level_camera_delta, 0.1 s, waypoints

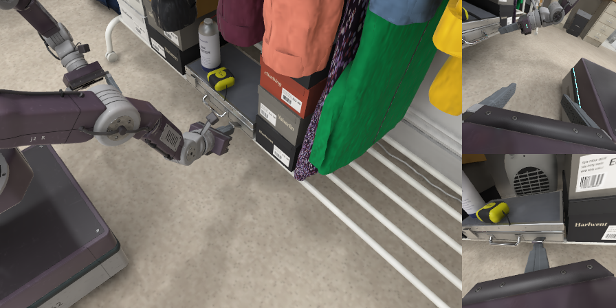R -15 889 752, 45 54 71, 84 0 -54, 0. L -390 861 809, 53 56 -64, -70 -14 -70, 110. Camera 1112, -1 80 60, 100 1 0

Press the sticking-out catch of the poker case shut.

R503491502501500500500 L500500500500500500500
